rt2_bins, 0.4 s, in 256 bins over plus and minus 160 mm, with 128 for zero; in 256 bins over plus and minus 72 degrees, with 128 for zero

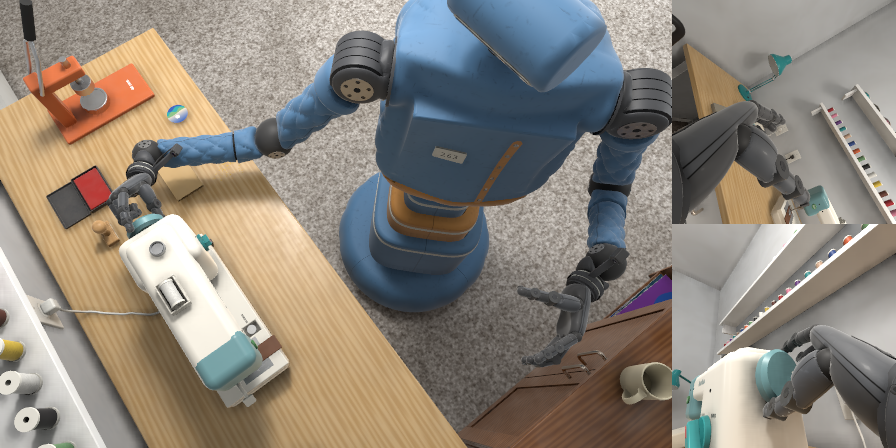R 371 -651 205, 82 56 -10, 40 -44 80, 53, tips 15 -1 124, 28 92 126, 6 45 63, -14 43 56. L 467 114 293, 26 -95 17, -97 -25 7, 96, tips 17 13 122, 29 -106 124, 6 -107 125, -18 -107 121. Camera 645 -211 1180, -33 -5 -94, -15 99 0

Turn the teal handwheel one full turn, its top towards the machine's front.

0 119 122 129 130 129 128 84 129 122 128 128 135 128 128 128 133 128 127 133 128 128 128 128 128 128 0 128 128 128 128 128 128 128 128 128 128 128 128
